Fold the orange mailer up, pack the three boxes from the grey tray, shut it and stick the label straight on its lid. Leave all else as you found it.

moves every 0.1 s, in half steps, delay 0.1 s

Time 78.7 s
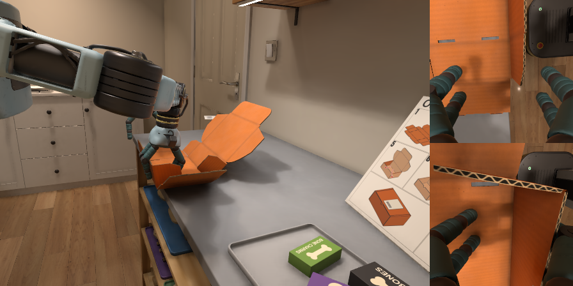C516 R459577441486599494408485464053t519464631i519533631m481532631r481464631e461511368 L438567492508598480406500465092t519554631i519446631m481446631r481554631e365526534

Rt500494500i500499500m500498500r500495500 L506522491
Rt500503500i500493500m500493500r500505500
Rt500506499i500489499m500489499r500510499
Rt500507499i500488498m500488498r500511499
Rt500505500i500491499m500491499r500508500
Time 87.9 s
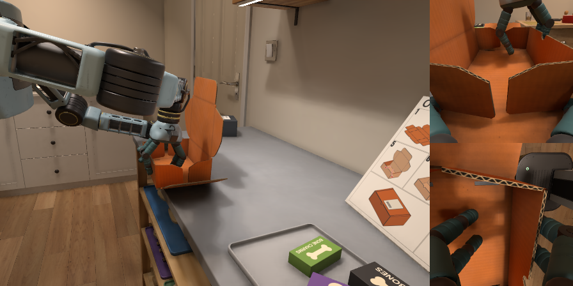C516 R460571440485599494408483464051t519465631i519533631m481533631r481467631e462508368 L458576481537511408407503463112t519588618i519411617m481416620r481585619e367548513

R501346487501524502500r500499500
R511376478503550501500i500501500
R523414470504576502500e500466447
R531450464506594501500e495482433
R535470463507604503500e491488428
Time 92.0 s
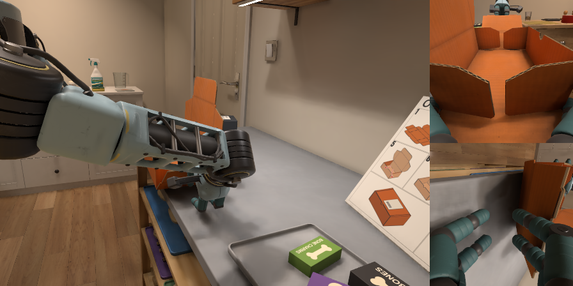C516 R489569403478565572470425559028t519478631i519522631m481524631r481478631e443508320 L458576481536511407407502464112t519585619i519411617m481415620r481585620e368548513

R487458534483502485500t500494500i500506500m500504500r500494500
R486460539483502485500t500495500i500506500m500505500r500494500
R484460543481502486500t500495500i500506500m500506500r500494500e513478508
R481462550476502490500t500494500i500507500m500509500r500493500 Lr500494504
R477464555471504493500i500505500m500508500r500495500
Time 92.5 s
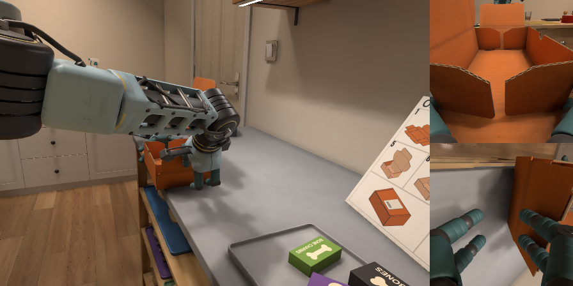C516 R487562409485575564465435568042t519471631i519529631m481530631r481471631e444505319 L458576481536511407407502464112t519585619i519411617m481415620r481585620e368548513

R470464572468504493500m500507500
R466464587470504492500
R463478591
R466500587
R471526574504500502500m500502500e526516548
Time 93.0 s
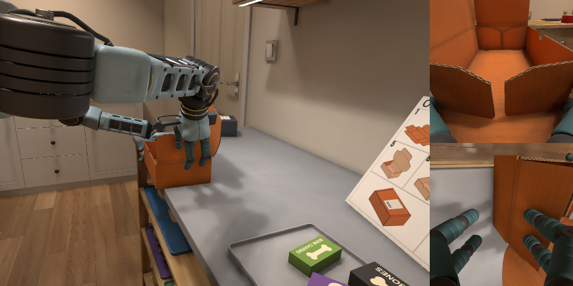C516 R480555426491587548463453580051t519466631i519534631m481536631r481466631e453503331 L458576481536511407407502464112t519585620i519411617m481416620r481585620e368548513

R473544563512498506500e517522539 Li500504503
R477548548497500499500m500499500 Li500505503
R478544532473504489500t500505500i500499501m500496500r500505500
R486534519461504483500i500498501m500495500 Lt499499501
R492528510459506482500t499500500m500495500r500500501
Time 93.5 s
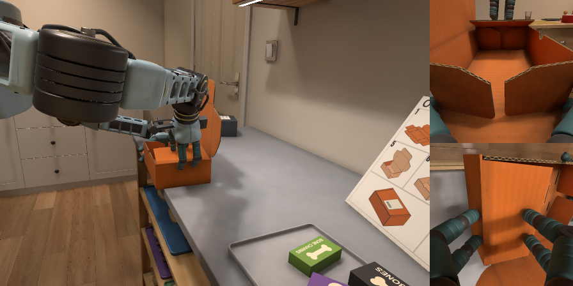C516 R476562436491588546463454581049t519467631i519532631m481536631r481466631e457505338 L458576481536511407407502464112t519585620i519412617m481416620r481585620e368548513

R496528508463504485500t500499500i500497500m500495500
R498526504465504485500i500495500m500490500 Li500503503
R500524500469504487500i500495500m500489500 Lt500498502
R501520497472504488500t500506499i500492498m500493498r500510498
R502518496476504490500i500493498m500496498 Li500504503
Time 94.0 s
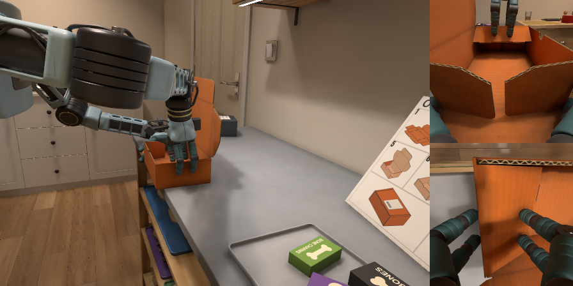C516 R475568437502598521462481591045t519466631i519528631m481527631r481465632e461504350 L458576481536511407407502464112t518585619i519412618m481416620r481585620e368548513

R504518495476502490500t500507499i500492498m500497498r500510498 Lr500494503
R504518495477502492500i500492499m500498500
R504520495477502492500 Lt501498501
R504518495477504492500t500503500i500492499m500498500r500506500
R503516493476502490500t500503499m500497499r500506499
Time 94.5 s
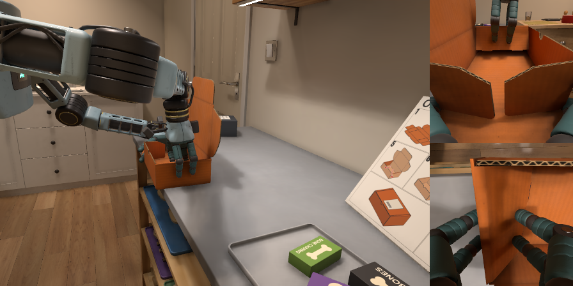C516 R475571436510599503463501593032t519473630i519521630m481521630r481473630e463503360 L458576481537511408407502464112t519585620i519412618m481416620r481584620e368548513

R503514493476502490500t500508499i500491498m500492498r500510498
R503512493479502490500t500508499i500490498m500491498r500512498
R504508492488502496500t500508499i500490497m500491498r500513497
R504504492498500501500t500508499i500489497m500491498r500514497e501494502
R504502492507500507500t500508498i500487496m500492498r500514496
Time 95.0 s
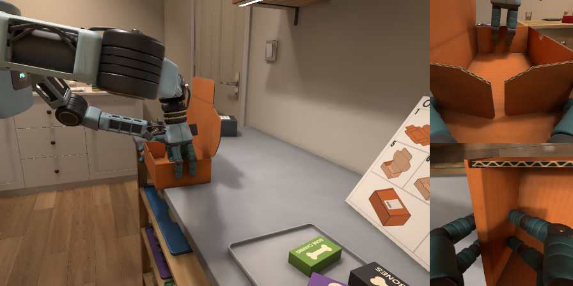C516 R476573434515598490466515593020t519479630i519515629m481514628r481479630e463503365 L458576481537511408407502463112t519585619i519412618m481416620r481584620e367548513

R505500489512498506500t500508498i500486495m500490497r500514496
R505500489513498508500t500508497i500484494m500489496r500515495 Lr500495504
R503500491512498506500t500508497i500483493m500488495r500515495
Rt500509497i500481492m500486494r500516494
Ri500479491m500484493r500516494 Li500503502r500494504
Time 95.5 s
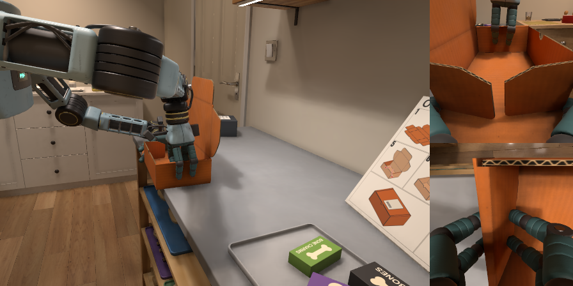C516 R476573434511599497464507593017t519482629i519515629m481513629r481482629e463503360 L458576481537511408407502463112t519585620i519412618m481416620r481585620e367548513

Rt500509497i500478490m500483492r500517494
Rt500510497i500477489m500482491r500518493
Ri500477488r500519492
Rt500510496m500483491r500519492
Rt500512495i500481489m500483491r500521491
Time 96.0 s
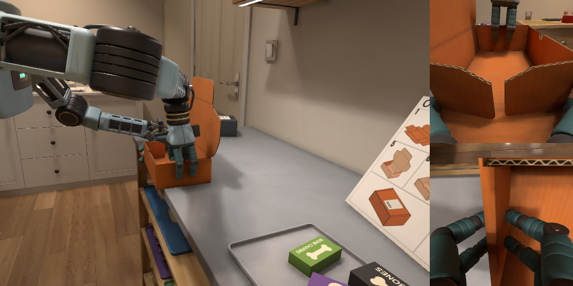C516 R477573433510599498464506593004t519486628i519506627m481506626r481486628e463503360 L458576481536511408407502464112t519585619i519412618m481416620r481585620e367548513

Rt500514495i500481490m500483492r500523490 L499510496
Ri500480489m500483491r500524489 Lm500504503
R491500497t500514494i500479488m500481489r500524488 L492510491
R483500493t500515493i500477486m500480488r500525487 L482510488
R474500491t500516493m500479487r500526486 L475510485t499499501i500504503m500505503
R472500491t500516492i500476484m500478486r500528485 L470510484r500495503
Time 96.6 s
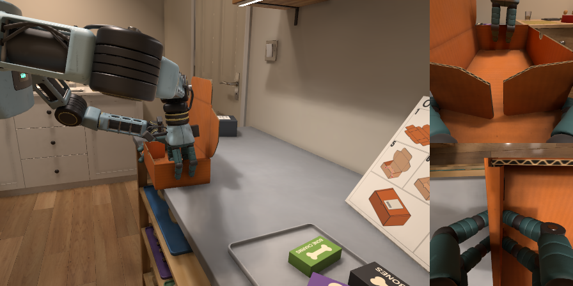C516 R476573432511599498464506593003t519487628i519506627m481506627r481486629e463503359 L457576480536511407407502464112t519585620i519412617m481415620r481584621e366548513

R475500493t500517492i500475484r500529484
Rt500518491i500474483m500477485r500530483
Ri500473482m500476484r500530482 L494510495
Rt500519490i500472481m500475483r500531481
Rt500520490i500471480m500474482r500532480
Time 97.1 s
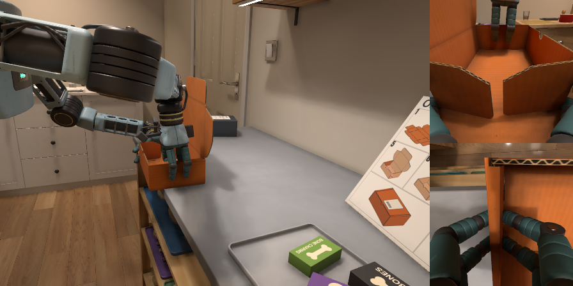C516 R473573431511599498464506593003t519487628i519506627m481505626r481486629e463503357 L454576479536511407407503464112t518585620i519412617m481415620r481583621e363549513

Rt500521489i500471479m500474481r500533479
Ri500470478m500473480r500534478 L494502499i500502502m500503502r500498501
L490490507i500501500m500501500r500501500
Rt500511495i500483490m500485491r500519491 L481474533505502489500t500503498i500498498m500497498r500503498
Rt500499500i500501500m500499500r500499500 L467458572511506485500t500506496i500495496m500495497r500506497
Rt500498500i500502500m500502500r500498500 L459450592525518473500t500508494m500491494r500510493
Rt500496500i500504500m500504500r500496500 L460456586542530459500t500507495
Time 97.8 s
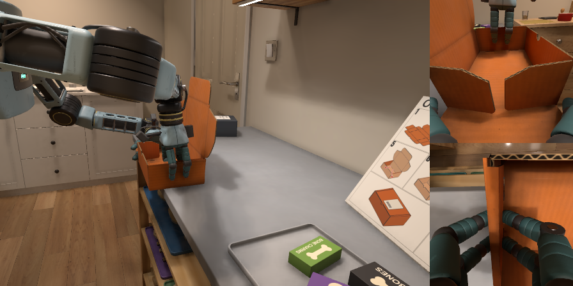C516 R472573431510599498464506593005t519486629i519507628m481507627r481485629e463503357 L451572486535513407406509466112t518589618i519410616m481411617r481587619e359546518

L466464567557540448500r500506495
L475472552565544443500t500502498e515454546
R498488497t500501500 L477476540567546442500i500499499e510456542
R497464495497500502500t500499501i500508502m500507502r500499501 L478480535568548440500e502458538
R496438491501500504500t500497502i500509503m500509504r500497502 L477480530568548440500
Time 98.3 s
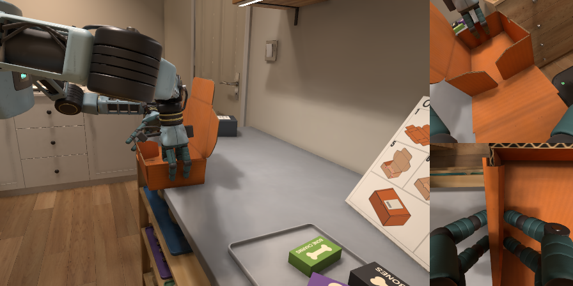C516 R472572431510599498464506593011t519483629i519511628m481510627r481482629e463502357 L445566498520541411413549503112t518594613i519407614m481406613r481594613e360538527

R498416487507498507500t500496502i500509503m500510504 L479482529568546440500
R502422479512498506500i500506501 L478482528568546440500r500501499
R506452469507500507500i500503501 L478482528567546442500
R506488469503500508500t500499500r500499500 L480482524562544445500
R505514479m500502500 L480484521555538452500
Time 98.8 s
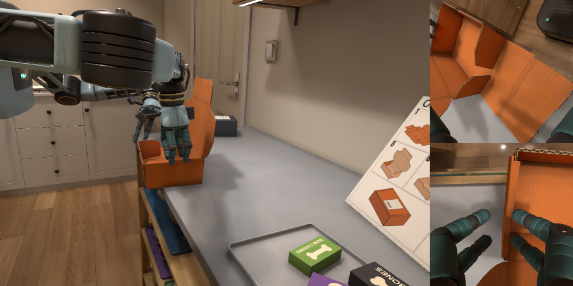C516 R472560428506600502463501593025t519479631i519521631m481520631r481479631e462498351 L441564505517569430444565551112t518594613i519407614m481406613r481594613e355532532

R503528491499500506500t500499500 L486490515539528465500
R501532497 L491494508522516480500
R498532497i500501500
Ri500504502 L500498500503502498500
Ri500507504
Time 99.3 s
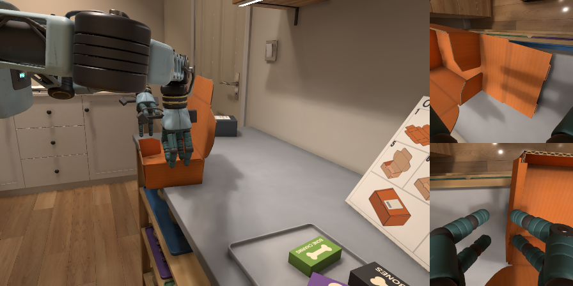C516 R473562427502600503463498593021t519478631i519516628m481522631r481479631e461499350 L438562508524581447471558576112t518594613i519407614m481406613r481594613e350528534

Ri500512506
Ri500518508
Ri500523509
R500516500i500526510
Ri500530510
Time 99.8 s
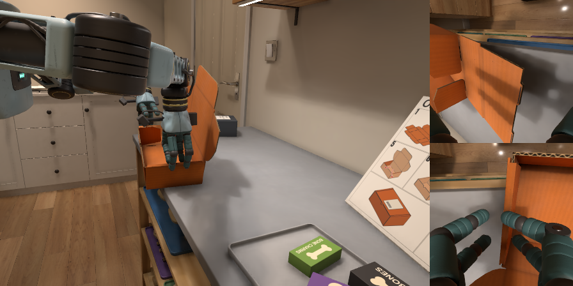C516 R473563426502600502463499593013t519478631i519507624m481522631r481479631e461500350 L438562508524581447471558576112t518594613i519407614m481406613r481594613e350528535

Ri500533510 L502500499
Ri500535509 L503502501
Ri500536508
Ri500535507
Ri500531506
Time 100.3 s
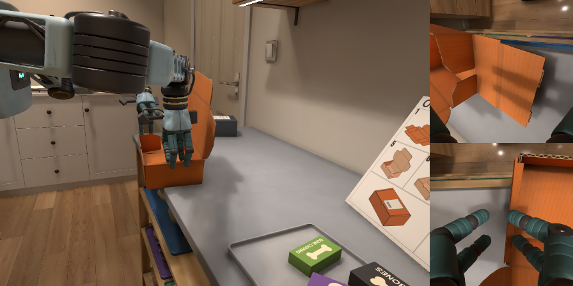C516 R473562426502600503463498593022t519478631i519517628m481522631r481479631e461500350 L438562508524581447471558576112t518594613i519407614m481406613r481594613e350528534

hold
Ri500525505
R498524497
R497506499i500523505m500498500
R494488502495502493500t500501500i500510504m500499500r500501500e503488508
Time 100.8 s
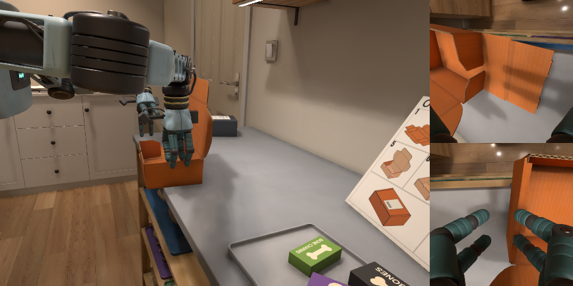C516 R473561426501600504463497593028t519478631i519523631m481523631r481479631e461500349 L438562508524581447471558576112t518594613i519407614m481406613r481594613e350528534

R482488520496508491500t500504500i500497500m500493499r500506499e507484524
R470496538499514488500t500507498i500485495m500489497r500511497e508492533
R471528535500514490500t500507498i500480494m500488497r500512497
R479560522t500501501i500493499m500499501r500500501
R492560506t500505499i500489497m500491498r500508498
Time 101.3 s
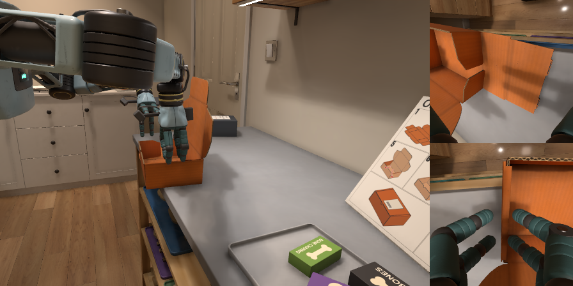C516 R470563431506600502469500595014t519485629i519515629m481513629r481488628e462500354 L438562509524581447471558576112t518594613i519407614m481406613r481594613e350528535

R497538499t500509497i500486494m500487494r500512495
Rt500498501i500503501m500504501r500496502
Rt500496502i500505502m500504502r500495502
Rt500506499i500489497m500488496r500512496
Rt500519491i500472485m500471484r500529484
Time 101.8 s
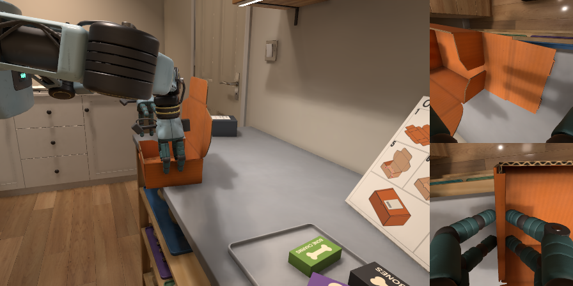C516 R469569431507600502470500595012t519485630i519513629m481513630r481487630e462502355 L438562508524581447471558576112t518594613i519407614m481406613r481594613e350528535

Rt500527484i500462473m500462472r500538472
Ri500466474m500465473r500536473
Rt500522487i500466475m500465474
Rr500535474
hold
R502500499500498500500
R508500502500490500500
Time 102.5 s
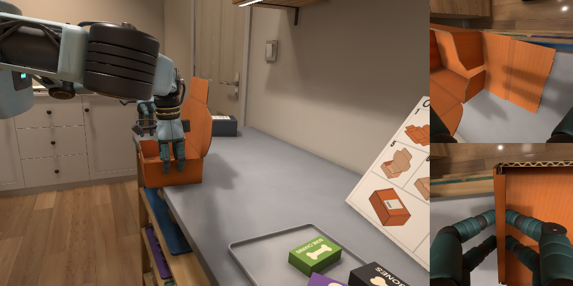C516 R469569431506600502470500595003t519490629i519509629m481509629r481490629e462502355 L438562508523581447471558576112t518594613i519407614m481406613r481594613e350528535

R518498505500482500500t500517491i500473483m500472482r500528482
R515498504500482500500t500506497i500490495m500490495r500511495
Rt500499500i500501500m500501500r500499500
Rt500497500i500503500m500503500r500497500
Rt500495500i500505500m500505500r500495500
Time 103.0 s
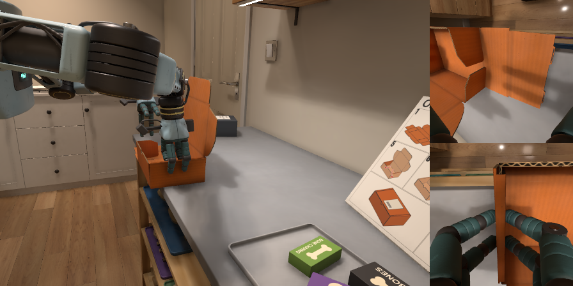C516 R472569432506600502462500592006t519488629i519511629m481511629r481488629e462502355 L439562508523581447471558576112t518594613i519407614m481406613r481594613e350528535

Rt500491501i500509501m500510501r500492501
Ri500510501m500510501r500491501
Rt500494502i500507502r500494502
Rm500504501r500496501
hold
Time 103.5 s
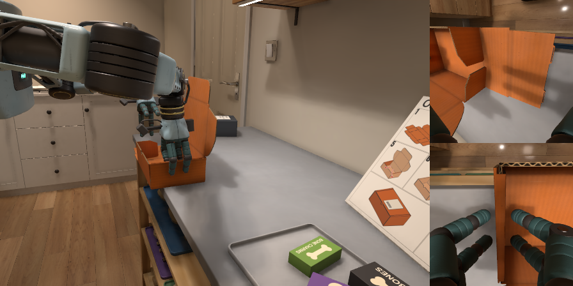C516 R472569432506600502461500592026t519479630i519521630m481521630r481479631e462502355 L438562508523581447471558576112t518594613i519407614m481406613r481594613e350528535

R499494498
R499466498
R501438497
R499440498
hold
